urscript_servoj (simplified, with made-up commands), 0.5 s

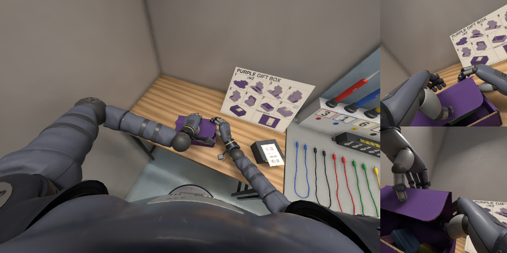R joints 0 21 -31 79 9 33 30, 519 -80 106, 66 65 -39, 51 -1 86, 0, tips 13 45 120, 19 62 125, 5 60 125, -11 59 122, -28 59 109. L joints 65 25 -111 116 -6 -78 115, 465 -10 155, 32 -23 -92, -94 6 -35, 52, tips 15 -13 125, 21 -80 126, 4 -80 125, -13 -80 121, -28 -81 109. Torso joints 827. Base. Head 5 59. Camera 117 6 723, 52 5 -86, 9 -100 0
right: servoj([0.0054, 0.3651, -0.5437, 1.3771, 0.1502, 0.5806, 0.5279])
right: rq_move(254)
right: set_thumb([0.013, 0.045, 0.120])
right: set_index([0.019, 0.062, 0.125])
right: set_middle([0.005, 0.060, 0.125])
right: set_ring([-0.011, 0.059, 0.122])
right: set_little([-0.028, 0.059, 0.109])
left: servoj([1.1349, 0.4397, -1.9396, 2.0291, -0.1026, -1.3616, 1.9985])
left: rq_move(117)
left: set_thumb([0.015, -0.013, 0.125])
left: set_index([0.021, -0.080, 0.126])
left: set_middle([0.004, -0.080, 0.125])
left: set_ring([-0.013, -0.080, 0.121])
left: set_little([-0.028, -0.081, 0.109])
set_torso([0.827])
set_base([0.000, 0.000, 0.0000])
set_head([0.0867, 1.0267])

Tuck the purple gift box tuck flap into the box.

right: servoj([-0.0136, 0.3594, -0.5201, 1.4243, 0.1750, 0.5103, 0.5334])
right: rq_move(255)
right: set_thumb([0.013, 0.046, 0.120])
right: set_middle([0.005, 0.060, 0.126])
right: set_ring([-0.011, 0.057, 0.122])
left: servoj([1.1025, 0.4269, -1.9577, 2.0149, -0.1759, -1.3924, 2.0178])
left: rq_move(129)
left: set_thumb([0.013, -0.018, 0.125])
left: set_ring([-0.013, -0.081, 0.121])
set_base([0.000, 0.000, 0.0003])
